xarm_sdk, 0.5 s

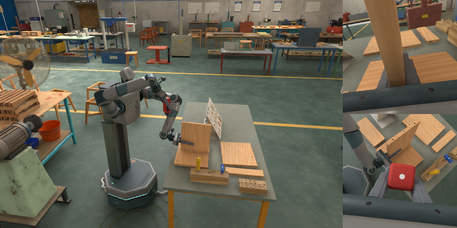R 605 -270 523, 28 42 -86, 82 -57 -1, 42. L 732 -62 115, 95 23 -22, 24 -97 -2, 18. Base. Camera 1262 -1685 1220, -37 82 -44, 92 40 -1
right.set_servo_cartesian([605.1, -270.5, 523.4, -179.3, -30.2, 54.7])
right.set_gripper_position(277)
left.set_servo_cartesian([731.6, -62.1, 114.9, -176.0, -77.0, 9.9])
left.set_gripper_position(119)
base.move(0.0, 0.0, 0.0)

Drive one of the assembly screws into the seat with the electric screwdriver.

right.set_servo_cartesian([601.2, -270.4, 526.1, -179.6, -30.3, 54.9])
right.set_gripper_position(211)
left.set_servo_cartesian([730.2, -59.8, 212.2, -109.3, -59.5, -53.8])
left.set_gripper_position(0)
base.move(0.2, -0.1, 0.0)
